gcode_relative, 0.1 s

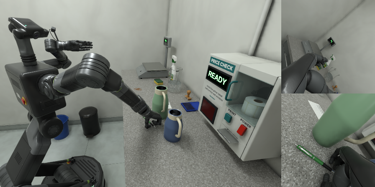R 343 -583 -4, -3 -8 -100, 93 -36 0, 16, tips 17 25 106, 17 69 107, 6 43 74, -10 41 66, -22 39 60. L 354 -4 425, 40 -92 -4, -91 -40 5, 96, tips 15 12 123, 21 -106 124, 4 -106 125, -13 -107 122, -28 -104 102. Camera -232 -931 559, 71 54 -45, 61 -79 0

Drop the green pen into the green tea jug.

T1 G91 G1 X0.0 Y0.0 Z0.0 A0.0 B0.0 C0.0 S13.9
T1 M100 (thumb) -0.1 3.0 0.0
T1 M100 (index) -0.4 -3.4 0.2
